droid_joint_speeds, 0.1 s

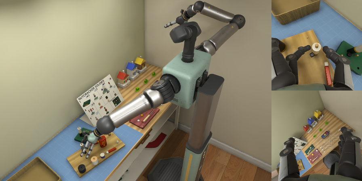R joints 48 124 -11 129 -71 20 -101, 402 -481 629, 63 -11 -77, -58 -73 -36, 126, tips 0 -75 145, 23 74 147, 0 74 147, -23 74 147. L joints 61 62 -109 93 -22 -62 -119, 536 526 93, 50 58 -64, 76 -65 0, 34, tips 0 26 145, 23 -103 129, 0 -25 147, -23 -103 129. Torso joints 935. Base. Camera -372 1019 1366, 48 -60 -64, -80 -60 -4

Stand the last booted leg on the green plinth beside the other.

[0.00, 0.00, 0.00, 0.00, 0.00, 0.00, 0.00, 0.00, 0.000, 0.000, 0.000, 0.000, 0.000, 0.000, 0.000, 0.000, 0.000, 0.000, 0.000, 0.000, 0.00, 0.00, 0.00, 0.00, 0.00, 0.00, 0.00, 0.77, 0.000, -0.034, 0.001, 0.000, 0.000, 0.000, 0.000, 0.033, 0.000, 0.000, 0.000, 0.000, 0.000, 0.000, 0.000, 0.00]
